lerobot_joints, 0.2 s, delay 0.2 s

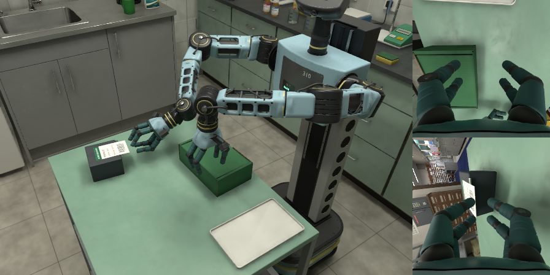R joints 98 36 -120 93 21 -56 -75, 691 -205 77, 89 -14 -44, -43 8 -90, 20, tips 19 -18 131, 19 18 131, -19 18 131, -19 -18 131. L joints 111 14 -111 63 115 -87 -134, 568 86 144, 0 0 -100, 100 3 0, 70, tips 19 43 131, 19 -43 131, -19 -44 132, -19 43 131. Torso joints 595. Base. Camera 1005 769 850, -43 -68 -60, -84 54 0
{"right_j1.pos": 98.0, "right_j2.pos": 36.4, "right_j3.pos": -119.8, "right_j4.pos": 92.7, "right_j5.pos": 20.9, "right_j6.pos": -55.6, "right_j7.pos": -75.4, "right_grip.pos": 18, "right_thumb_x.pos": 18.7, "right_thumb_y.pos": -17.9, "right_thumb_z.pos": 130.8, "right_index_x.pos": 18.6, "right_index_y.pos": 18.2, "right_index_z.pos": 130.6, "right_middle_x.pos": -18.6, "right_middle_y.pos": 18.2, "right_middle_z.pos": 131.0, "right_ring_x.pos": -18.6, "right_ring_y.pos": -17.9, "right_ring_z.pos": 131.1, "left_j1.pos": 111.2, "left_j2.pos": 14.2, "left_j3.pos": -110.9, "left_j4.pos": 62.6, "left_j5.pos": 115.1, "left_j6.pos": -86.6, "left_j7.pos": -134.3, "left_grip.pos": 63, "left_thumb_x.pos": 18.6, "left_thumb_y.pos": 43.1, "left_thumb_z.pos": 131.0, "left_index_x.pos": 18.6, "left_index_y.pos": -43.1, "left_index_z.pos": 131.3, "left_middle_x.pos": -18.6, "left_middle_y.pos": -43.7, "left_middle_z.pos": 131.5, "left_ring_x.pos": -18.6, "left_ring_y.pos": 43.0, "left_ring_z.pos": 131.1, "t1.pos": 595.2, "forward.pos": 0.0, "left.pos": 0.0, "turn_left.pos": 0.0}

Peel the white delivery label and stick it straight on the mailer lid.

{"right_j1.pos": 98.1, "right_j2.pos": 36.1, "right_j3.pos": -119.9, "right_j4.pos": 91.9, "right_j5.pos": 21.2, "right_j6.pos": -55.0, "right_j7.pos": -75.7, "right_grip.pos": 18, "right_thumb_x.pos": 18.7, "right_thumb_y.pos": -18.4, "right_thumb_z.pos": 131.3, "right_index_x.pos": 18.6, "right_index_y.pos": 18.1, "right_index_z.pos": 130.6, "right_middle_x.pos": -18.6, "right_middle_y.pos": 17.6, "right_middle_z.pos": 130.9, "right_ring_x.pos": -18.6, "right_ring_y.pos": -18.3, "right_ring_z.pos": 130.9, "left_j1.pos": 111.2, "left_j2.pos": 14.3, "left_j3.pos": -110.9, "left_j4.pos": 62.6, "left_j5.pos": 115.1, "left_j6.pos": -86.5, "left_j7.pos": -134.3, "left_grip.pos": 63, "left_thumb_x.pos": 18.6, "left_thumb_y.pos": 42.7, "left_thumb_z.pos": 131.0, "left_index_x.pos": 18.6, "left_index_y.pos": -43.2, "left_index_z.pos": 131.1, "left_middle_x.pos": -18.6, "left_middle_y.pos": -43.3, "left_middle_z.pos": 131.6, "left_ring_x.pos": -18.6, "left_ring_y.pos": 43.4, "left_ring_z.pos": 130.8, "t1.pos": 595.2, "forward.pos": 0.0, "left.pos": 0.0, "turn_left.pos": 0.0}
